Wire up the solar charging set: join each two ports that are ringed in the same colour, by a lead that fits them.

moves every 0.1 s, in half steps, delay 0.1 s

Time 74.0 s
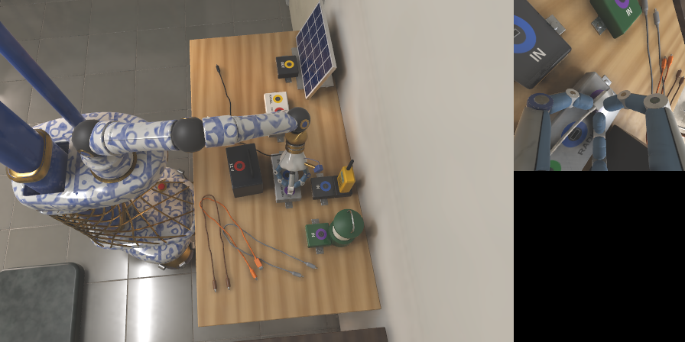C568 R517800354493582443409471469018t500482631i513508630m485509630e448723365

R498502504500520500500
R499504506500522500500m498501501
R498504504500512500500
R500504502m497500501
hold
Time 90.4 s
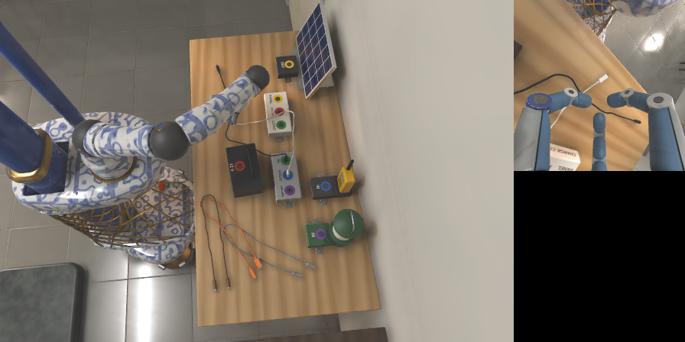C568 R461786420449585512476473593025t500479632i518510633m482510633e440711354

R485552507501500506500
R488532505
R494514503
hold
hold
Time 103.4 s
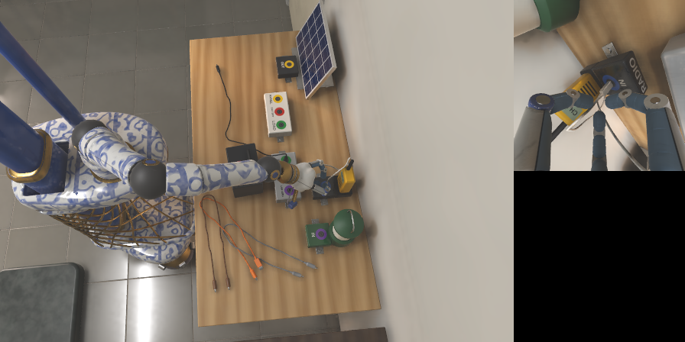C568 R542790357571570511456532584022t500481633i516510633m484509633e426711329

R471460513475476490500e470460501
R468458525463462487500e468458505
R466460529456454484500
R463462535452448482500
R461466541450446482500
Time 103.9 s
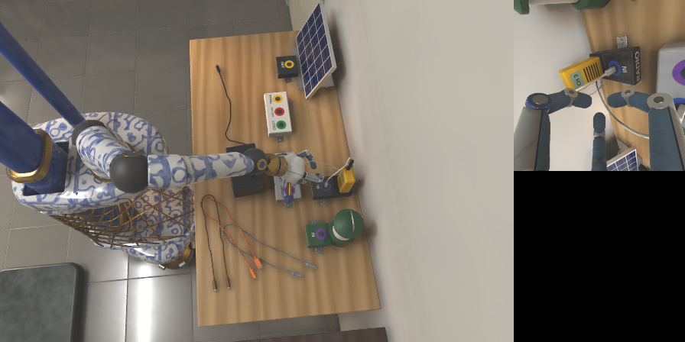C568 R535780361575566512442555560025t500480632i518510633m482510633e419701331

R460470546450446482500
R458472550450446482500
R455472554452444482500
R451474558452444482500
R449478561454446482500
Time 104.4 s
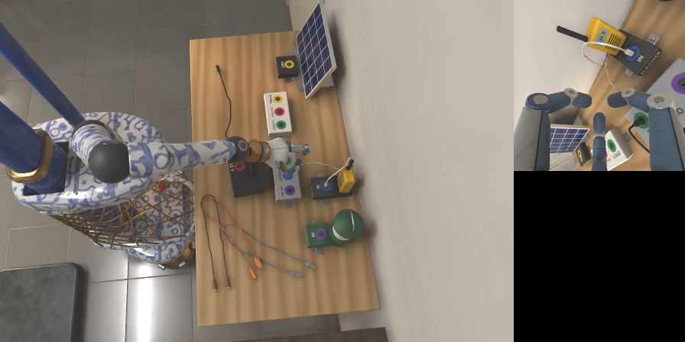C568 R524771373577560522439579497025t500480632i518510633m482510633e411692333

R449480563454446482500
R448482567454444484500
R446484569454444484500
R446488571456444482500
R444490571458444482500
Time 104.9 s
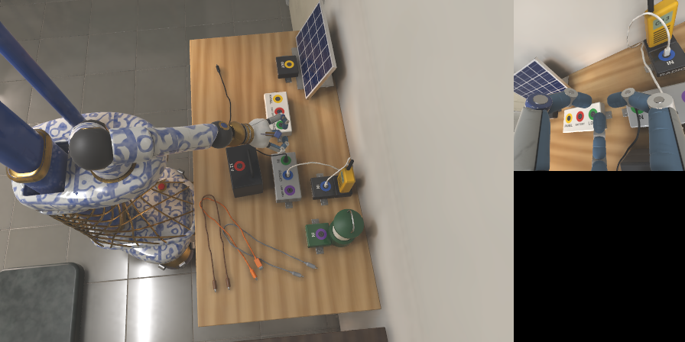C568 R509766392571560536474571435025t500480632i518510633m482510633e402683339

R444494573460444481500
R444496573460442483500
R444500573462442483500
R442502575464442481500
R442506575466440481500
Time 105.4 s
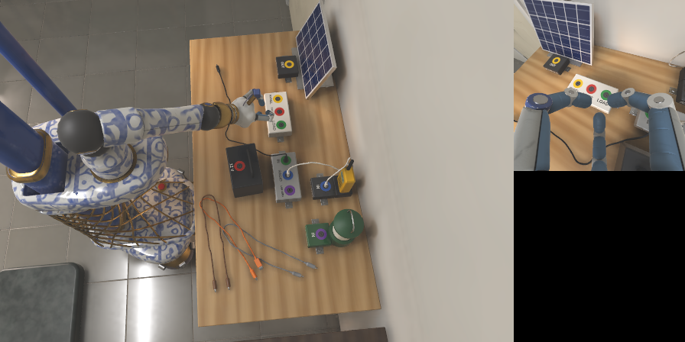C568 R493765412560564548525542413025t500480632i518510633m482510633e399678346

R444510577468438483500
R446512577472438482500
R444514575474436480500
R444518573476436480500
R448522573476436482500
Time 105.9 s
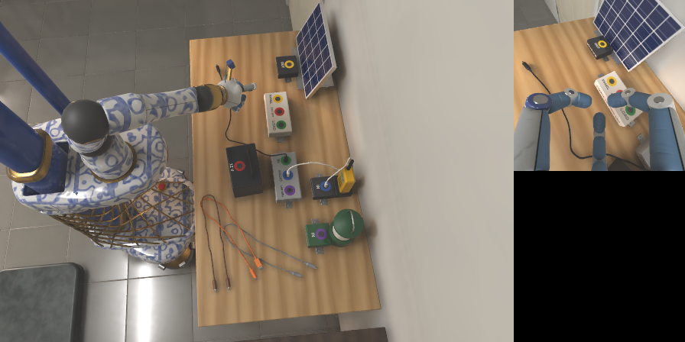C568 R478768432541569559575511435025t500480632i518510633m482510633e403679350

R450528573478434482500
R450530571480434480500
R452532568482432477500
R456536566484434477500
R457542562484434477500
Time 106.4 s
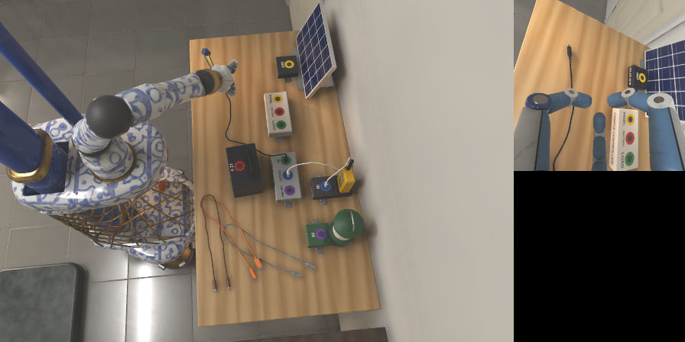C568 R465775449519575563598488485025t500480632i518510633m482510633e413682355

R459544560484434475500
R463550557486436477500
R466554553488444481500
R474556546493458489500
R479552538496472496500
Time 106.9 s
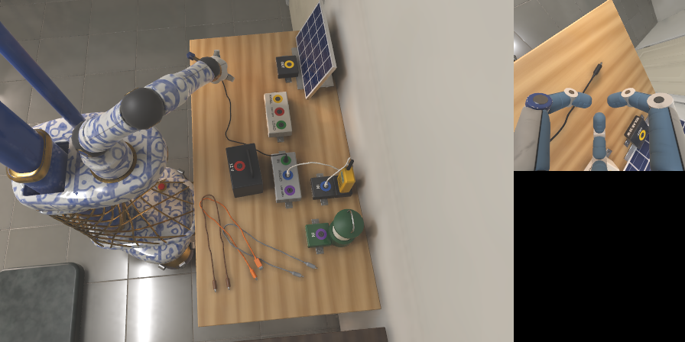C568 R453790466498581558583469546025t500480632i518510633m482510633e430693369

R488540527498486502500
R494528519498496504500
R499512508
R498504502
hold
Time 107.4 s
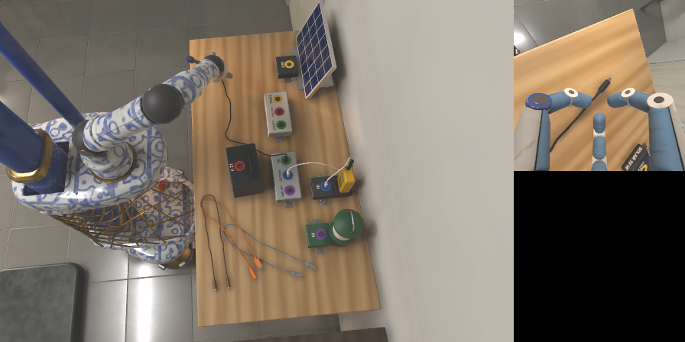C568 R451798472491582556579471554025t500480632i518510633m482510633e435698373

hold
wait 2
R500498500
R500496500
hold
hold
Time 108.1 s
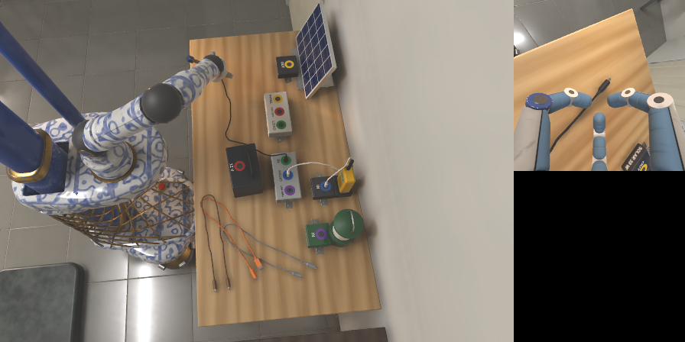C568 R451797471492582556579471554025t500480632i518510633m482510633e435698373

hold
R504506504500494502500
R509514509500488502500
R511522515500486500500
R508526517500486500500
R504534524500486500500
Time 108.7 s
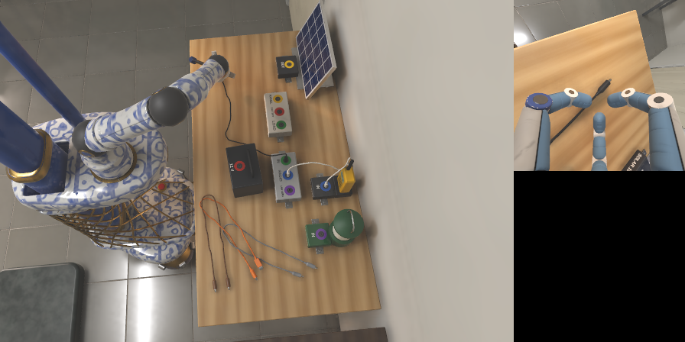C568 R452801474486582556575471560025t500480632i518510633m482510633e440705375

R504540526500486500500
R500536524
R496528518
R495520514
R497514510
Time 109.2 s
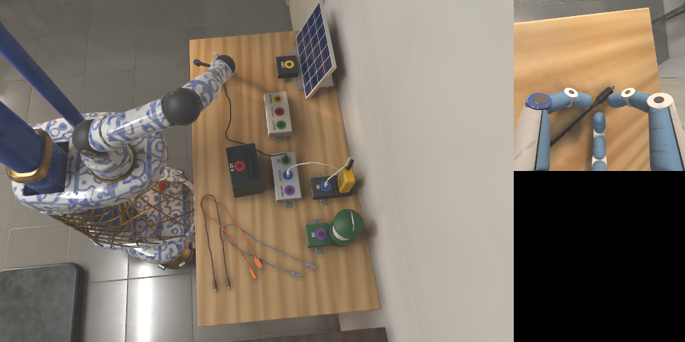C568 R452809479482582554570472566024t500481632i518510633m483510633e444712380

R497514508
R497514508502500500500t500498502
R499514506
Rm498500501
Rt500501502i497498500m501498501
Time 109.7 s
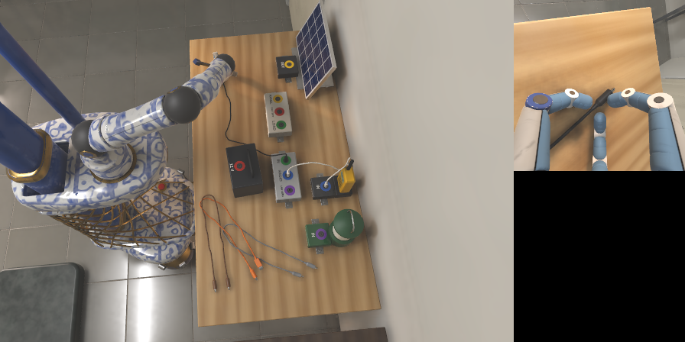C568 R452809480481583553570473566024t500481631i518510633m483511632e444712381

Rt500504502i495497500m503497501
hold
Rt500504501i495497500m504497500
Rt500504501i495497500m504496500
Ri495497500
Rt500504501i499500500m504496500
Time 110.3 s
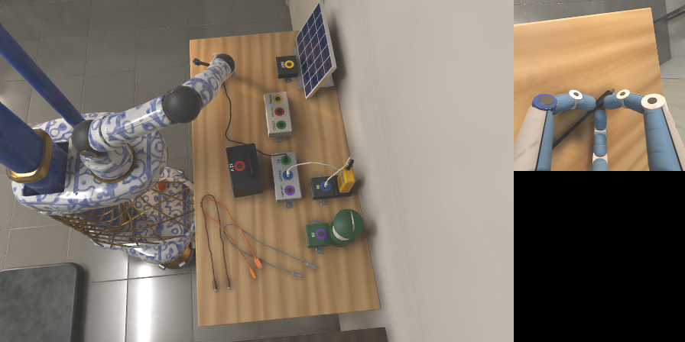C568 R452809480481582554570473566011t500487632i512507633m489508633e444713381

Rt500499500m504497500
Rm504497500
Rt500502499i497498499m502498498
Rt500504498i494497497m504497496
hold
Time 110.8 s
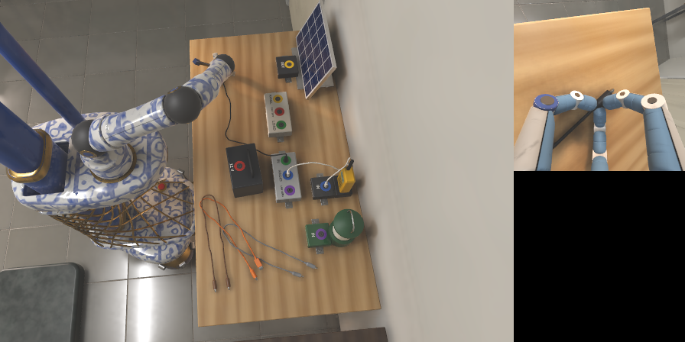C568 R452809480482582554570472566009t500488632i513507632m491506633e444713381

hold
R500504502i496498499
R500496502
R500488502i499500501m504496496
R500478500502500498500
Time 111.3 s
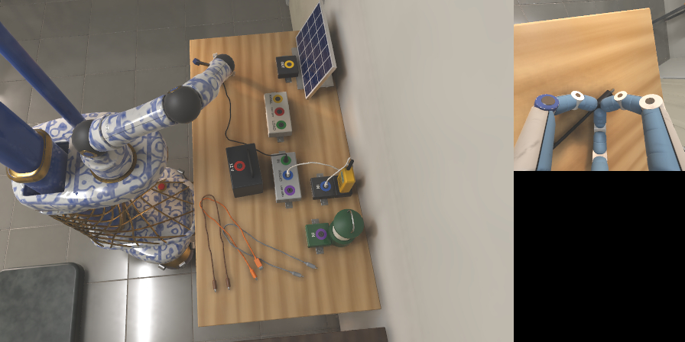C568 R452809481482582554570472566006t500488632i509505631m491506633e444712381

R505462494499498486500t500504498i499499500m505496496
R513450485498496472500t500504498i496498498m505496496
R522444472494492456500i496497497
R532446457489490445500
R544450446483488441500t500505497i497498498m506495495
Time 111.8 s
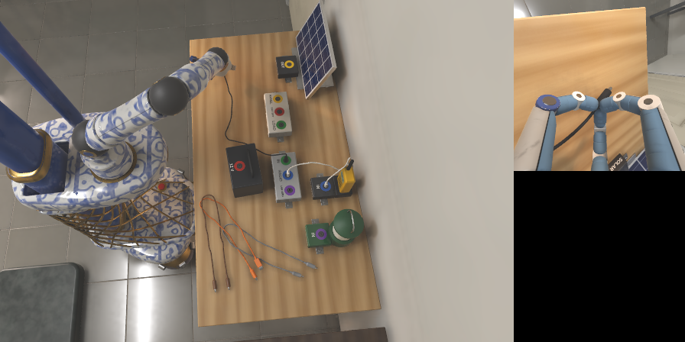C568 R456798476500586552558458570002t500490632i507504629m492506632e431693382

R551452439479488444500t500505497i497499498m507494494
R560456431475488448500t500506497i496498498m508494494
R566460424474490450500
R569466422472490456500t500506496m509493493e438466523
R571468420468490459500i495498497e452476522
